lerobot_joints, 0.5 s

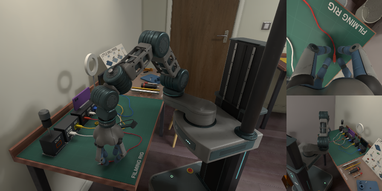R joints 63 -94 35 90 1 55 -13, 511 70 833, 1 0 -100, 73 69 1, 36, tips 0 -27 157, 27 0 157, 0 28 157, -27 0 157. Torso joints 522. Base. Camera 551 588 1361, -29 -84 -46, -95 32 0
{"j1.pos": 63.3, "j2.pos": -93.8, "j3.pos": 34.5, "j4.pos": 90.5, "j5.pos": 0.7, "j6.pos": 54.6, "j7.pos": -13.3, "grip.pos": 23, "thumb_x.pos": 0.0, "thumb_y.pos": -27.3, "thumb_z.pos": 157.4, "index_x.pos": 27.3, "index_y.pos": 0.0, "index_z.pos": 157.3, "middle_x.pos": 0.0, "middle_y.pos": 27.9, "middle_z.pos": 157.3, "ring_x.pos": -27.0, "ring_y.pos": 0.0, "ring_z.pos": 157.4, "t1.pos": 522.3, "forward.pos": 0.0, "left.pos": 0.0, "turn_left.pos": 0.0}

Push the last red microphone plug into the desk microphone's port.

{"j1.pos": 63.1, "j2.pos": -93.7, "j3.pos": 36.2, "j4.pos": 91.0, "j5.pos": 0.6, "j6.pos": 52.3, "j7.pos": -13.2, "grip.pos": 7, "thumb_x.pos": 0.0, "thumb_y.pos": -14.8, "thumb_z.pos": 157.4, "index_x.pos": 14.9, "index_y.pos": 0.0, "index_z.pos": 157.4, "middle_x.pos": 0.0, "middle_y.pos": 15.9, "middle_z.pos": 157.3, "ring_x.pos": -14.7, "ring_y.pos": 0.0, "ring_z.pos": 157.5, "t1.pos": 522.3, "forward.pos": 0.0, "left.pos": 0.0, "turn_left.pos": 0.0}
